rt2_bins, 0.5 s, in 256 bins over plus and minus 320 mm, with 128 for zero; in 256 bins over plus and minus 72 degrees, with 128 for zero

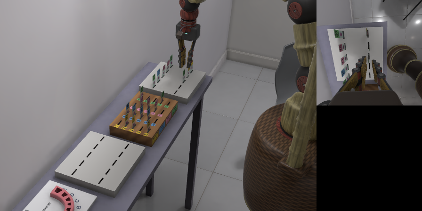R 643 -141 125, 0 0 -100, -96 -29 0, 16. Base. Camera -365 1246 1083, 52 -63 -57, -76 -65 3

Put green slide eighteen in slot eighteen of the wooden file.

0 128 129 128 128 128 128 223 128 128 128
